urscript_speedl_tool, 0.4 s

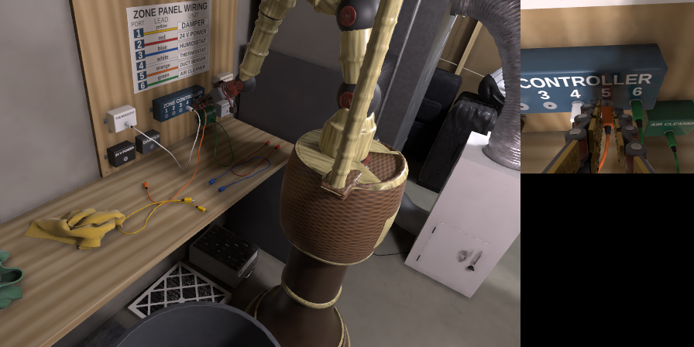R -181 666 1427, -66 60 46, 57 0 82, 13. Base. Camera 1738, 7 58 82, 99 -12 0

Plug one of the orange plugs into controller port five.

speedl(in_tool([0.009, 0.000, 0.010, 0.00, 0.04, 0.01]), a=5)
rq_move(255)
set_base([0.000, 0.000, 0.000])
